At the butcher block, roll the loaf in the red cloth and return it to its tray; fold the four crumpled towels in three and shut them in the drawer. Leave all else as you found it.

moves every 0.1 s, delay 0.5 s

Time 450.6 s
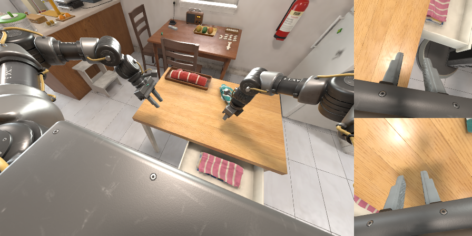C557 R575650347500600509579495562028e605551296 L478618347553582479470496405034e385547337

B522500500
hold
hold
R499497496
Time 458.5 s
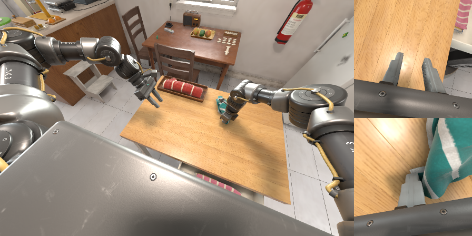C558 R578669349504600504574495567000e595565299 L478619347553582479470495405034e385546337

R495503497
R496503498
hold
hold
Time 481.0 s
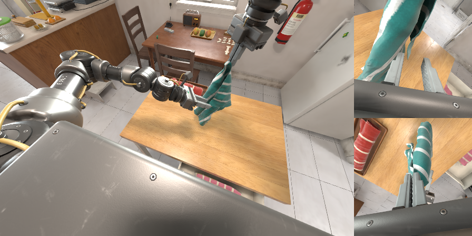C558 R549565349490599504547508412002e581493287 L536605336591542500511478403031e412567349

L508502500
L508502500
L508501500
L508501500
L508501501
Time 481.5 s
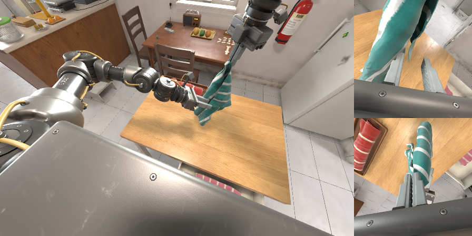C558 R549565349490599504547508412002e581493287 L538606336591543500511478403031e414568349

L508501501
L507500501
L505500501
hold
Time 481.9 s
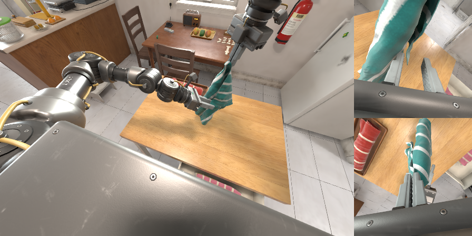C558 R549565349490599504547508412002e581493287 L541607336591542500511478403031e417569350

L501500500500500500489
L500500500
L500500501500500500479
L500500502
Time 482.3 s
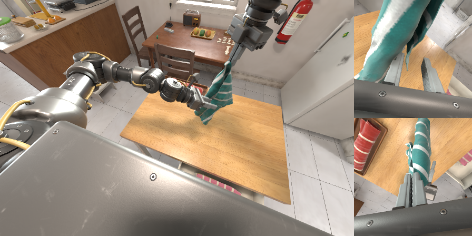C558 R549565349490599504547508412002e581493287 L544607336591543500511478403031e420569351

L500500502500500500491
L499500502
L499500502
hold
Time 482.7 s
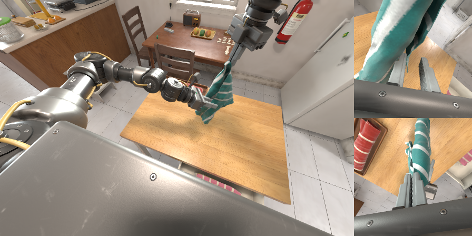C558 R549565349490599504547508412002e581493287 L545607336591543500511478403020e421569351

hold
hold
hold
hold
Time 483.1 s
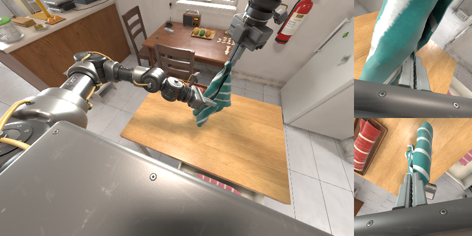C558 R549565349490599504547508412002e581493287 L545607337591543500511478403002e420569351

hold
hold
hold
hold
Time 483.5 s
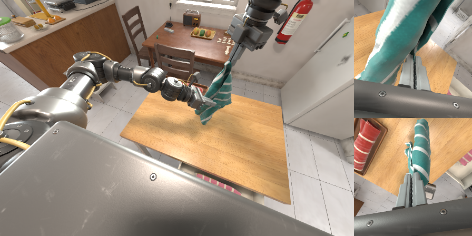C558 R549565349490599504547508412002e581493287 L545607338591543500511478403002e420569351

hold
hold
hold
hold
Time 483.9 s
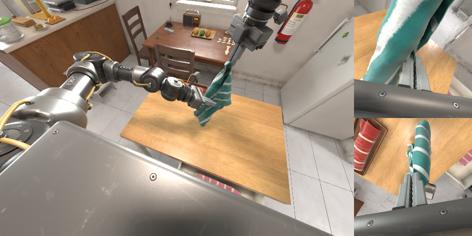C558 R549565349490599504547508412002e581493287 L545607338591543500511478403002e420569351

hold
hold
hold
hold
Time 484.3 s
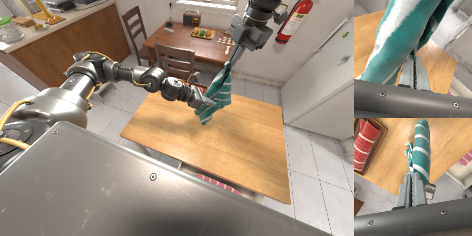C558 R549565349490599504547508412002e581493287 L545607338591543500511478403002e420569351

hold
hold
hold
hold
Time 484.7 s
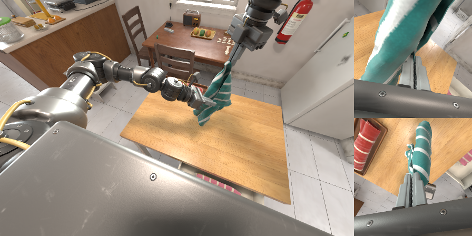C558 R549565349490599504547508412002e581493287 L545607337591543500511478403002e420569351

hold
hold
hold
hold
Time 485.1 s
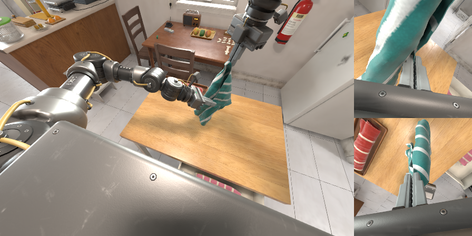C558 R549565349490599504547508412002e581493287 L545607337591543500511478403002e420569351

hold
hold
hold
R499499498500502500500 L493499500501502501500
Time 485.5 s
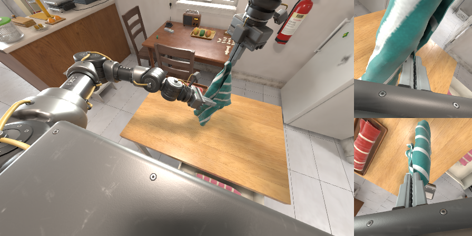C558 R549565349490599504547508412002e581493287 L545607337591543500511478403002e420569351

R498499497499504499500 L487498501503504503500
R497498496499505499500 L482496501504505503500
R496499496499505500500 L481495500503506504500
R496499496499506500500 L481495501503506504500
R497499496499506500500e498496498 L483494502503506504500
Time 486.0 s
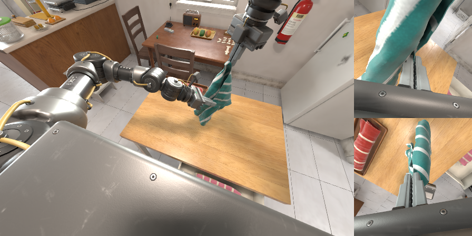C558 R549565349490599504546508412002e581493287 L544607337590543500510478403002e420569351

R497499496499506500500e497494497 L483494502504505504500
R497499496499505500500e498494497 L483493502503505504500
R496499496499505500500 L482493502503505504500
R496499496499505500500 L483492502503506504500
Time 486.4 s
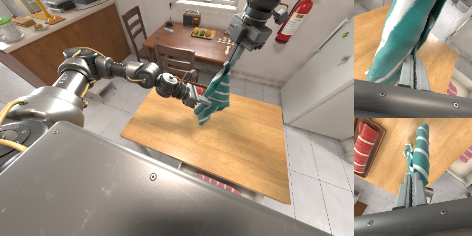C558 R548564348491600503541507409002e581493287 L538606338588546496505482402002e416565350

R496500496499505500500 L483492503504506504500
R497500495499505500500 L484492504504505504500
R497500495498507500500 L484491505504505506500e492479498
R496499495498508500500e497497498 L484491504503505508500e497475499
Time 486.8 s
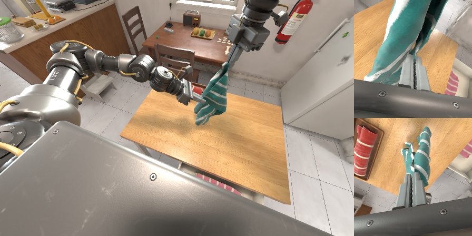C558 R547565346491600503535505406002e580492286 L531604339586551492499487401002e410560350

R495500494498508500500e496496497 L484489505503505510500
R496500494498508500500e497495497 L483488505503505510500
R496501493498508500500 L483487505504505510500
R496500494498508500500 L483486505504506510500
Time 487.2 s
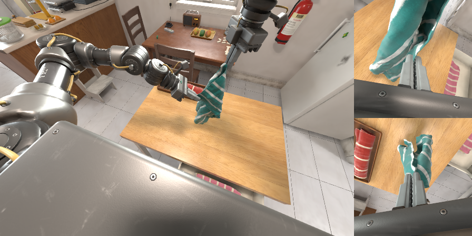C558 R545565344491600502528504404002e580491286 L525601340582556489493491401002e406554348

R495501494498508499500 L483485505504506510500
R495501494498508499500 L483484505503505511500
R495501493498508499500 L483484505503505510500
R495501493498508500500e499499499 L483484505504505510500
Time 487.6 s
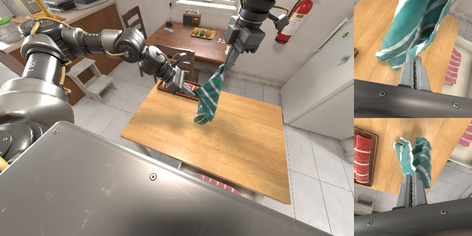C558 R544565342492600500516501401002e579490285 L517596343573567487487495401002e405542348

R495502494498509500500e499497498 L483485505504506510500
R495502494498509500500e498497498 L484485505504505511500
R496501494498508500500 L485486505503505511500
R496501494498508500500 L485487505503505511500
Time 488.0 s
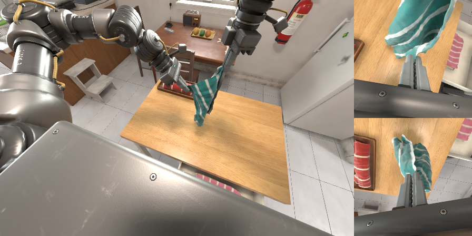C558 R542565340493600498507499400002e578490285 L511591344563576485481497402002e405535347

R496501494498507499500 L484488505503505511500
R496502494498507499500 L484488504503503511500
R496502494498506499500 L483487504502503512500
R495502494499506499500 L482487504502502512500
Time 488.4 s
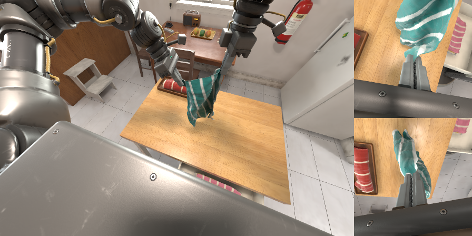C558 R540566338493600497496496400002e578490285 L505585346552584485475499403002e407526346

R495502494499506499500 L482487503502503512500e513474493
R496503494499506499500e497498499 L482487503502503512500e513470490
R496503494498506499500e496496498 L483486503502503513500e515466488
R496503493498506499500e496496498 L483487503502502513500e516466487
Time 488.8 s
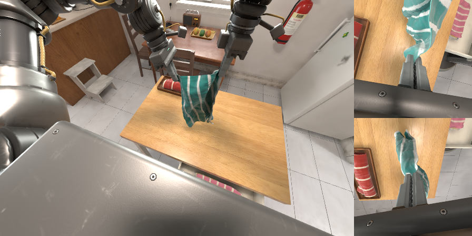C558 R538566335493600494485494401002e578490285 L498580348537592486470498405002e412516345

R496502494499506499500 L484488502503502512500e516467485
R497502495499506499500 L485490502502502512500e519468484
R497502496499506499500 L487491502502503512500e522470484
R497502496498506499500 L488492502502503512500e525472484
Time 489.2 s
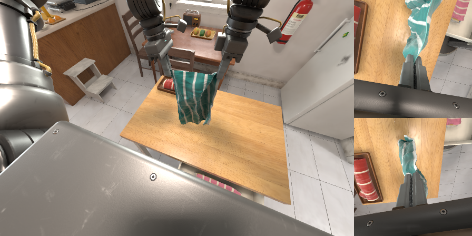C558 R536567333494600493478492403002e577490285 L491574350521597487467495406002e416505341

R498502497498506499500 L490494501502503513500e528474485
R499501498498505499500 L493496501502502512500e527480489
R500500499499504499500 L496498500
L499499500501501503500
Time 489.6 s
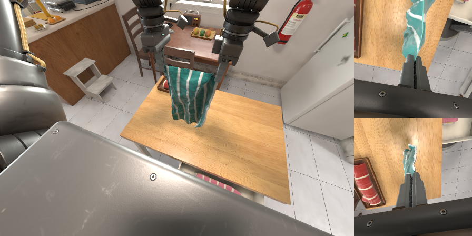C558 R535568332495600492471491405002e576489285 L486571351507599490465493406002e421496337

hold
hold
hold
hold
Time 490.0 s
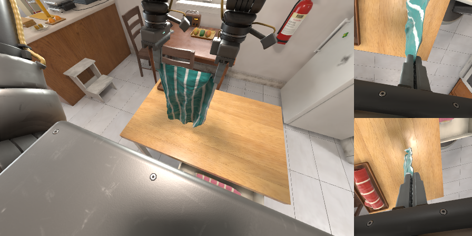C558 R534569331496599490463489408002e575490286 L482569351490599492464489407002e432485331

hold
hold
hold
hold
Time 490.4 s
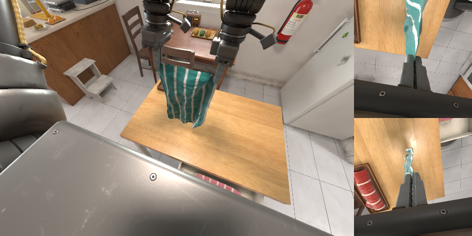C558 R534569331496599490463489408002e575490286 L482569351490599493464490407002e433485331

hold
hold
hold
hold
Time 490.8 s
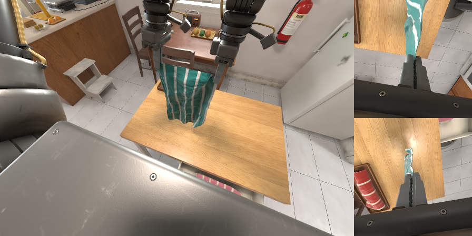C558 R534569331496599490463489408002e575490286 L482569351490599493463490407002e433485331

hold
hold
hold
hold
hold
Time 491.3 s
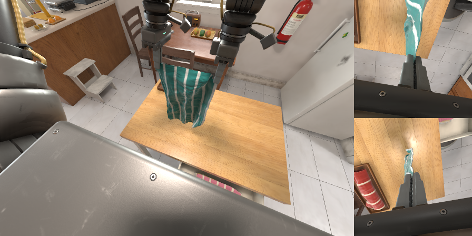C558 R534569331496599490463489408002e575490286 L482569351490599493464490407002e433485331

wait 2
R511503511501500500500 L509501512
R522506522502500500500 L519502524501500499500
R529508530502500500500 L526504531502500499500
R530509530503500501500 L527504531
R527508528 L525503529502501499500
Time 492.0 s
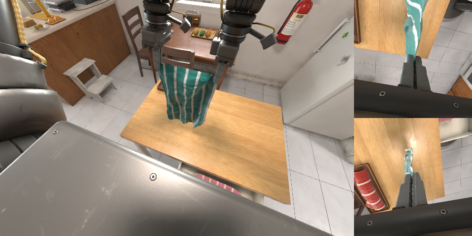C558 R534569331496599490463489408002e575490286 L482569351490599493464490407002e433485331

R525506526503500500500 L523502527502501498500
R523505524503500500500 L521502525503500498500
R522505524503501500500 L519503525503500499500
R522506523503501500500 L519503524503500499500
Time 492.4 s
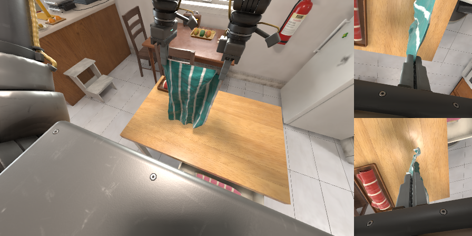C558 R543572340495600492463491407002e576493288 L490570361491599494464491407002e443487333

R522507522503500500500 L519503523
R520506521503500500500 L518502521502500498500
R517505518503500500500 L516501519
R515503516503500500500 L514501517502500498500
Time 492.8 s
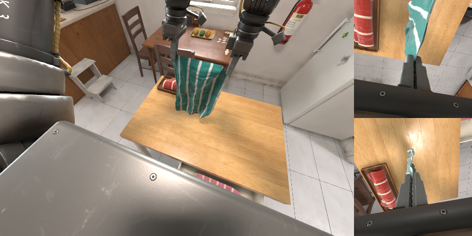C558 R552574349495600496463494407002e576496290 L498571370493600496463494407002e452490335

R514502515503500500500 L512501516502500499500
R513503514503501500500 L511501513503500499500
R511503512 L511501512503501499500
R509503509502500501500 L509501510
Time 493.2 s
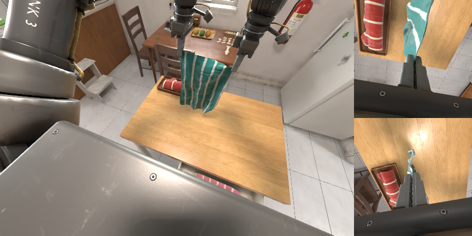C558 R559576357494600499463497407002e575500292 L505572378494600499463496407002e462493335

R506501507503500501500 L507501508502500498500
R505501506503500500500 L504500505502500498500
R503500504503500500500 L502500503502500498500
hold
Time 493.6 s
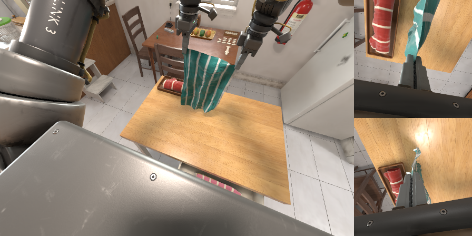C558 R565578363494600503463500407002e575505295 L510572385496600502463500407002e470497335

hold
hold
hold
hold
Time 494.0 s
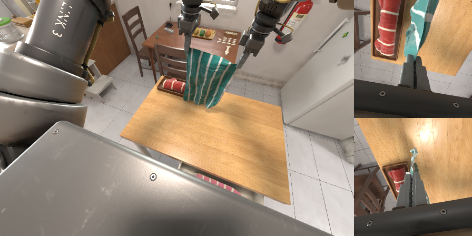C558 R567578366493600506463503407002e576506295 L512573387498600504463503407002e471498335

L500499500
hold
hold
hold
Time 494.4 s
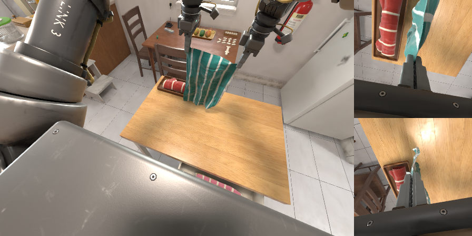C558 R568578366493600507463504407002e577505295 L512573388498600504463503407002e471498336

hold
hold
hold
hold
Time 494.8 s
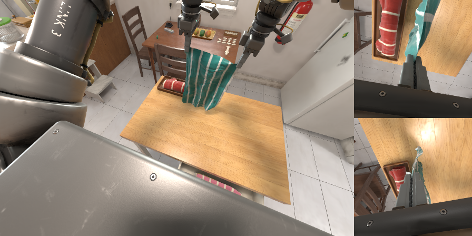C558 R568578366493600506463504407002e577505295 L512573388498600504463503407002e471498336

hold
hold
hold
hold
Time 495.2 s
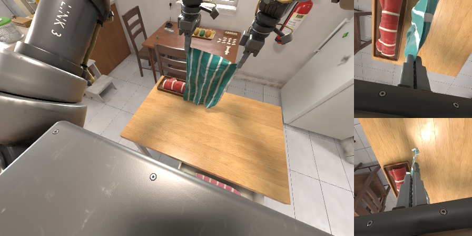C558 R568578366493600506463504407002e577505295 L512573388498600504463503407002e471498336

hold
hold
hold
hold
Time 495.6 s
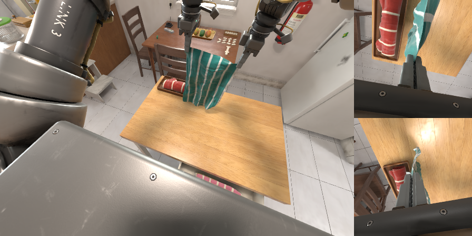C558 R568578366493600506463504407002e577505295 L512573388498600504463503407002e471498336

hold
hold
hold
hold
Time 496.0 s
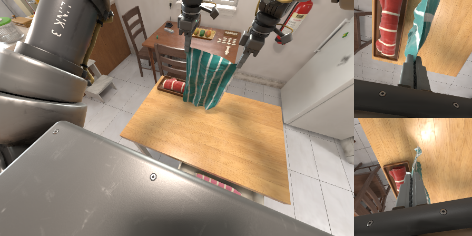C558 R568578366493600506463504407002e577505295 L512573388498600504463503407002e471498336

hold
hold
hold
hold
hold
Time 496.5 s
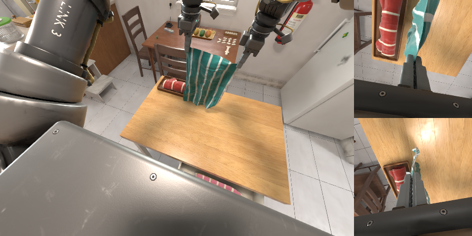C558 R568578366493600506463504407002e577505295 L512573388498600504463503407002e471498336

hold
R500510499501501500500 L500510499501500500500
R499520498502501499500 L499520497502500500500
R499527497503500499500 L498526495503500499500
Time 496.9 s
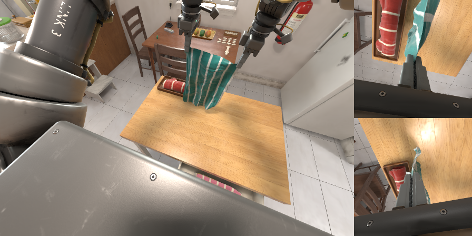C558 R568578366493600506463504407002e577505295 L512573388498600504463503407002e471498336

R498525496503500499500e517505498 L498524494
R497523492502500499500 L496522490502500498500
R495519488 L495520486502500499500
R494517483502500499500 L492518481502500499500
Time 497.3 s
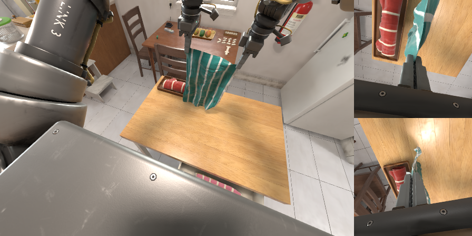C558 R568580366494600507463504407002e578506295 L512575388498600505463504407002e471499336

R493517480 L491518478502501499500
R492517478502500499500 L491518476
R491517478501500498500 L491518475501500499500
R491518478 L491519475
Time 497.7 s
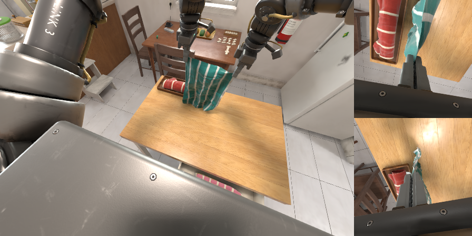C558 R567589363495599510463508407002e584508294 L511584385499600508463507407002e464501339

R491519478 L490520476
R492519478499500499500 L490520476
R492519477e504504501 L490520475e491504503
R492520477499501499500 L490520475
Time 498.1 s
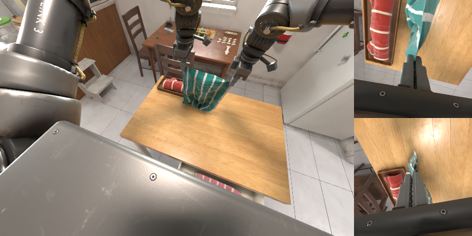C558 R564596356497599512463510408002e591509293 L508591377501599510463510408002e455502342

R491521476499501499500 L490521474
R490521476499500499500 L490522474
R490521476 L490523474
R490522476499500499500 L489524475
